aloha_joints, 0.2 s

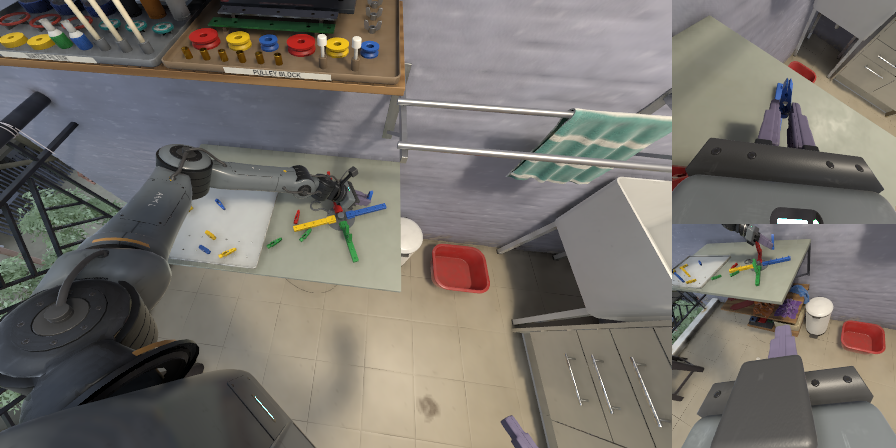R joints -15 113 -56 127 35 27 57, 310 -326 229, 49 76 -43, 84 -55 0, 0. L joints 64 51 -100 80 -7 1 -99, 640 250 93, 62 -48 -62, -55 -83 8, 15. Torso joints 514. Base. Camera 209 40 807, 35 29 -89, 63 -77 0
[1.120, 0.897, -1.749, 1.404, -0.118, 0.019, -1.724, 0.16, -0.268, 1.977, -0.980, 2.223, 0.613, 0.479, 1.003, 0.00, 0.514, 0.000, 0.000, 0.000]

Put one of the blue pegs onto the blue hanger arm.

[1.021, 0.732, -1.724, 1.185, 0.103, 0.057, -1.819, 0.00, -0.269, 1.977, -0.981, 2.224, 0.613, 0.479, 1.002, 0.00, 0.514, 0.000, 0.000, 0.000]
